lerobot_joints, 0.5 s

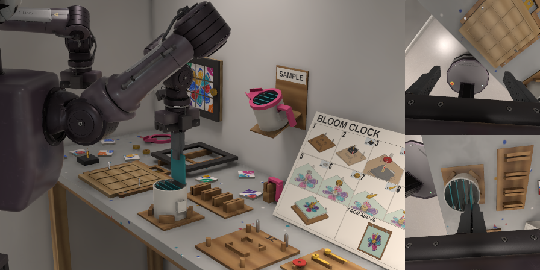R joints -3 128 9 128 -68 32 90, 365 -338 170, 0 0 -100, 75 -66 0, 1. L joints 130 0 -116 74 -78 45 159, 512 -14 233, 0 0 -100, 0 -100 0, 110. Torso joints 686. Base. Camera -1056 -718 652, 94 21 -28, 21 -98 0
{"right_j1.pos": -3.0, "right_j2.pos": 128.2, "right_j3.pos": 9.4, "right_j4.pos": 127.8, "right_j5.pos": -67.6, "right_j6.pos": 32.1, "right_j7.pos": 89.9, "right_grip.pos": 1, "left_j1.pos": 130.1, "left_j2.pos": 0.4, "left_j3.pos": -116.3, "left_j4.pos": 74.1, "left_j5.pos": -77.9, "left_j6.pos": 45.1, "left_j7.pos": 159.0, "left_grip.pos": 100, "t1.pos": 686.3, "forward.pos": 0.0, "left.pos": 0.0, "turn_left.pos": 0.0}

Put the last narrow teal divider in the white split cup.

{"right_j1.pos": -4.4, "right_j2.pos": 127.4, "right_j3.pos": 8.9, "right_j4.pos": 128.4, "right_j5.pos": -66.6, "right_j6.pos": 30.0, "right_j7.pos": 90.5, "right_grip.pos": 0, "left_j1.pos": 130.1, "left_j2.pos": 0.4, "left_j3.pos": -116.4, "left_j4.pos": 74.1, "left_j5.pos": -77.9, "left_j6.pos": 45.2, "left_j7.pos": 159.0, "left_grip.pos": 100, "t1.pos": 686.3, "forward.pos": 0.3, "left.pos": 0.0, "turn_left.pos": 0.0}
